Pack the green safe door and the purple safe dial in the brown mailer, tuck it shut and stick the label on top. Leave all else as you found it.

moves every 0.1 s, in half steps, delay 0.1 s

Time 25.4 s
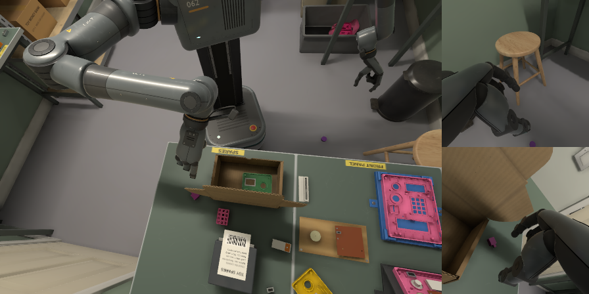C568 R456647295482598492471487405041t517506624i527584625m506544575r487540567e387583343 L651735414476588459410495542036t516489624i527418625m506456575r487460567e607615441

R381488487492512475500t500499500i500499500
R383490479492512475500t500505500i500494500m500500499r500500499
R383494472492510475500t500501500i500501500m500499500r500500499
R382496468492510475500t500501500i500499500
R384498468492510475500i500503500m500500501
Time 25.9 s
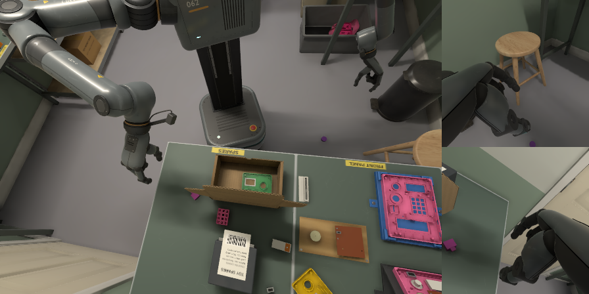C568 R424644289504599484459488410038t517508624i527582625m506543575r487540566e365578374 L651735414476588459410495542036t516489624i527418625m506456575r487460567e607615442

R384502468491510473500r500500501
R383506472491510473500
R385506478492510475500
R399504485492508477500
R413502490493508481500
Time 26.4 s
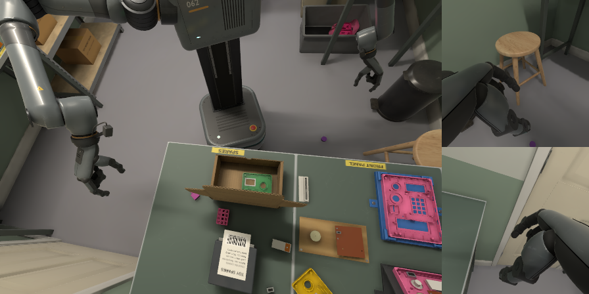C568 R394645282526594476449492415039t517508624i527584625m506544575r487540567e362573392 L651735414476588459410495542036t516489624i527418625m506456575r487460567e607615442

R434500494495506487500
R458498496496504491500
R479498499497502495500
hold
hold
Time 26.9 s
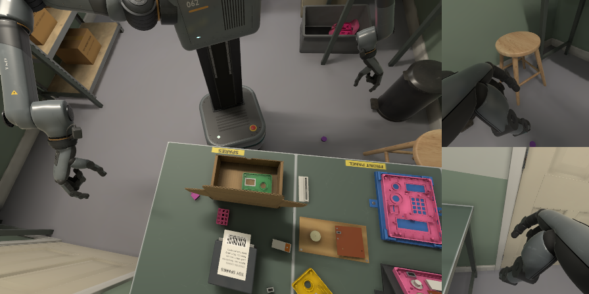C568 R384645281532591472445493417039t517508624i527584625m506544575r487540567e362572395 L651735414476588460410495542036t516489624i527418625m506456575r487460567e607615442

hold
L500502500
R500506500e498512501 L500506500
R500512500e498520501 L498512501e500512500
R502518499e498522501 L500518500e500518500
R500526500e500526500 L500524500e500526500
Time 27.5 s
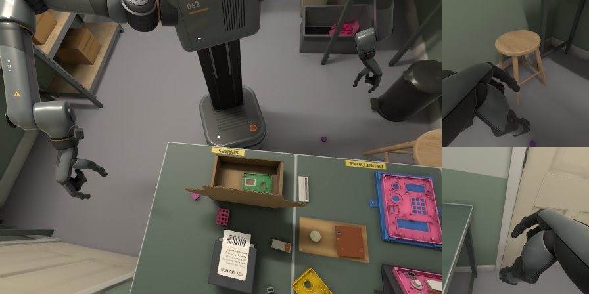C568 R384648281532591472445493417039t517508624i527584625m506544575r487540567e361575395 L651738414476588460410495542036t516489624i527418625m506456575r487460567e607618441

R500532500e500532500 L500532500e500532500
R500536500e500538500 L500536500e500538500
R500542500e499538498 L500540500e500542500
R500548500e501538496 L500548500e498550499
R500544500e501538498 L501546502e498546499
